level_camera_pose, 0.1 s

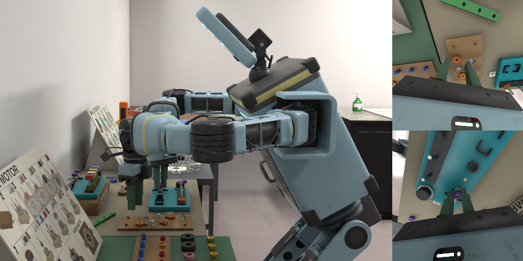R -114 448 1570, 0 100 0, -70 -1 -71, 19. L -165 424 1293, 0 100 -1, 31 1 95, 35. Base. Camera 1297, 0 16 99, 100 -2 0
R472612643500600500430499429019 L459606573500600499531501595035 B500500500

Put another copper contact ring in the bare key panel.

R472612643499600500404499473000
